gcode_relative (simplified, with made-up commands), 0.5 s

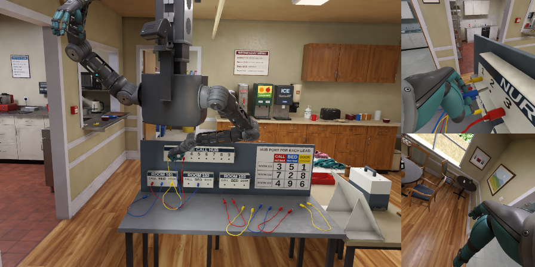R 470 -253 955, 0 0 -100, 100 0 0, 96, tips 15 -12 123, 21 106 124, 4 106 125, -13 107 122. L -243 -71 265, -48 -13 -87, -25 97 0, 2, tips 18 -36 106, 18 -59 107, 6 -45 62, -10 -43 55. Base. Camera 1507 545 812, -95 -25 -19, -26 97 3

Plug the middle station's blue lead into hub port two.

T2 G91 G1 X-4.8 Y-1.1 Z-16.5 A0.0 B0.0 C0.5 S0.0
